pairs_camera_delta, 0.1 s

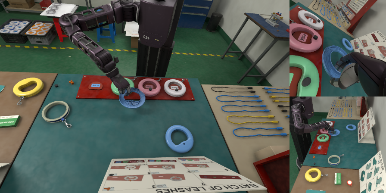R -114 -25 741, -9 63 77, 85 45 -27, 23, tips 13 22 105, 20 58 106, 6 58 105, -8 33 50, -18 33 45. Base. Camera 648, 10 -63 -77

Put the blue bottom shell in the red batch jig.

position x=-48 y=-21 z=+11 rotation rx=+0.2 ry=-0.8 rz=-1.0 grip=-15 thumb thumb_x=+1 thumb_y=+10 thumb_z=-2 index index_x=-1 index_y=-5 index_z=-1 middle middle_x=+0 middle_y=-5 middle_z=-2 ring ring_x=+0 ring_y=+1 ring_z=-1 little little_x=+0 little_y=+0 little_z=-1
